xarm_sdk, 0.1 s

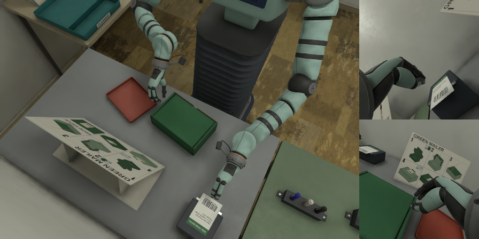R 476 -110 142, 18 35 -92, 97 -22 11, 16, tips 13 25 104, 18 54 105, 3 55 105. L 700 238 138, 74 3 -67, -67 3 -74, 0, tips 12 -38 103, 17 -44 105, 3 -41 104. Base. Camera 891 225 983, -39 -24 -89, -51 86 -1
right.set_servo_cartesian([475.9, -109.9, 141.8, 173.2, -22.2, 80.1])
right.set_gripper_position(173)
right.move_thumb(12.5, 25.1, 104.2)
right.move_index(17.5, 53.7, 105.3)
right.move_middle(3.3, 54.5, 105.5)
left.set_servo_cartesian([699.8, 237.5, 138.0, -132.0, 2.3, -89.7])
left.set_gripper_position(0)
left.move_thumb(11.8, -37.9, 103.4)
left.move_index(17.1, -44.1, 104.8)
left.move_middle(3.0, -41.5, 104.3)
base.move(0.0, 0.0, 0.0)

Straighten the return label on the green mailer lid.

right.set_servo_cartesian([475.9, -110.0, 141.7, 173.3, -22.3, 80.1])
right.set_gripper_position(176)
right.move_thumb(12.5, 24.8, 104.3)
right.move_index(17.5, 53.9, 105.3)
right.move_middle(3.4, 54.6, 104.7)
left.set_servo_cartesian([688.6, 238.5, 132.9, -132.0, 2.3, -89.7])
left.set_gripper_position(93)
left.move_thumb(12.8, -23.9, 104.4)
left.move_index(18.1, -56.1, 105.8)
left.move_middle(3.0, -54.5, 105.3)
